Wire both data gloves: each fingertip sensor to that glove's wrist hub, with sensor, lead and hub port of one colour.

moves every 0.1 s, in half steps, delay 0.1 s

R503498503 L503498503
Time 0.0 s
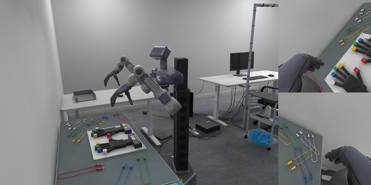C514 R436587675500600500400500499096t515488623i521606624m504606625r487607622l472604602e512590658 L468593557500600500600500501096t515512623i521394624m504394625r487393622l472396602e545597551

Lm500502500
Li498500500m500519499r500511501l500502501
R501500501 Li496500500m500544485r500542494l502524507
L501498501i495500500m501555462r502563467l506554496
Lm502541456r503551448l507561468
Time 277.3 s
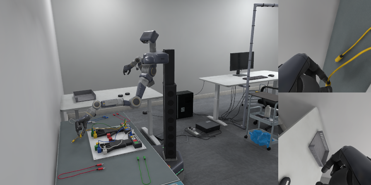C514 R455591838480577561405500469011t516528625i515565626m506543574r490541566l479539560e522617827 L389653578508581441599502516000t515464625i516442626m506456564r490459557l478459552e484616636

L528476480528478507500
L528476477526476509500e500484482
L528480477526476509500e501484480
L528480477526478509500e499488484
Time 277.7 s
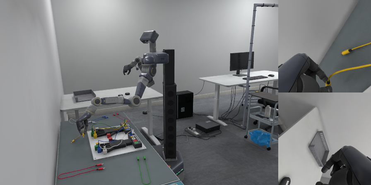C514 R455591838480577561405500469011t516528625i515565626m506543574r490541566l479539560e522617827 L394649574512592462594502534000t515464625i516442626m506455564r490458557l478459552e484613632

L531482478526478511500
L529480479525478513500
L529480479525478513500
L531482478525478516500
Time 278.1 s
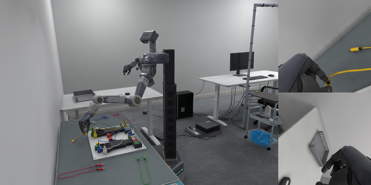C514 R455591838480577561405500469011t516528625i515565626m506543574r490541566l479539560e522617827 L400645570509598483587501550000t515464625i516442626m506455564r490458557l478459552e485611630

L531484478523476517500
L532486479522476515500t500490497r500499500
L532488479520478517500
L532488479520478520500
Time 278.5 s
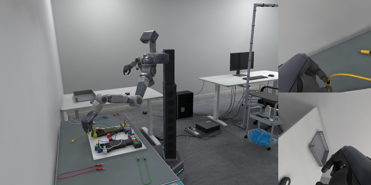C514 R455591838480577561405500469011t516528625i515565626m506543574r490541566l479539560e522617827 L405642567499600499578501563000t515464625i516442626m506455564r490458557l478459552e487611628

L532486482520478520500
L534488481520478520500
L534490481519478521500
L532492482517476522500
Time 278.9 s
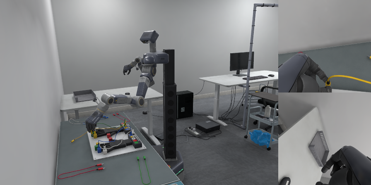C514 R455591838480577561405500469011t516528625i515565626m506543574r490541566l479539560e522617827 L413639562482597515564500576000t514464625i516442626m506455564r490458557l478459552e490613628

L531492483516476524500
L532496485514478525500
L531500486513478526500
L531508486511478525500
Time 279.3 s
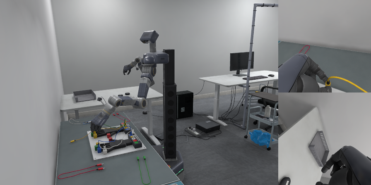C514 R455591838480577561405500469011t516528625i515565626m506543574r490541566l479539560e522617827 L418638559464591522551500586000t514463625i516442626m506455564r490458557l478459552e494617630

L526522487510480520500
L519536491508484517500
L510544496505492512500
L504540499
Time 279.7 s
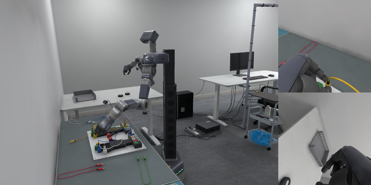C514 R455591838480577561405500469011t516528625i515565626m506543574r490541566l479539560e522617827 L423642556444580522536500593000t514463625i516442626m506455564r490458557l478459552e497621636

L503524500
hold
Lt503490497
hold
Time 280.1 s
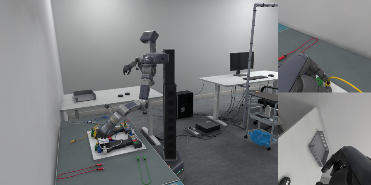C514 R455591838480577561405500469011t516528625i515565626m506543574r490541566l479539560e522617827 L423648555442579522535500594000t514463625i516442626m506455564r490458557l478459552e498622637

L501498501
L501500501
L503504500
L503504500499500499500
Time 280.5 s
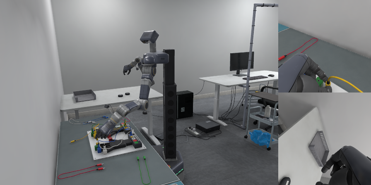C514 R455591838480577561405500469011t516528625i515565626m506543574r490541566l479539560e522617827 L423648555442579522535500594000t514464625i516442626m506455564r490458557l478459552e498622637

hold
L503498500
hold
hold
hold
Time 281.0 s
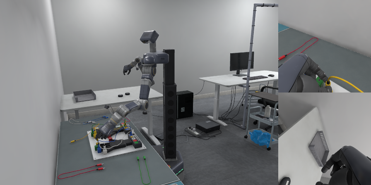C514 R455591838480577561405500469011t516528625i515565626m506543574r490541566l479539560e522617827 L424649555443579521535500594000t514464625i516442626m506455564r490458557l478459552e498622637

L503504503t502487496i502511496
L504508504496500501500i502512496r500500499l500499500
L503510503m500500499
L501512501t502487496r500499499l500499499
L501514501501500499500
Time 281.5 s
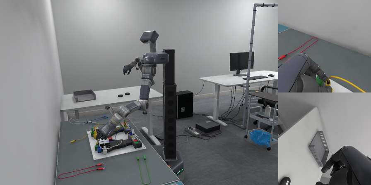C514 R455591838480577561405500469011t516528625i515565626m506543574r490541566l479539560e522617827 L424650555443579520535502594000t514463625i516442626m506455564r490458557l478458552e498623638

L503514503t502486495i502514495
L501512501t502483494i503516494
L501508501t502481493i503518493
L501502501t502479492i504521492
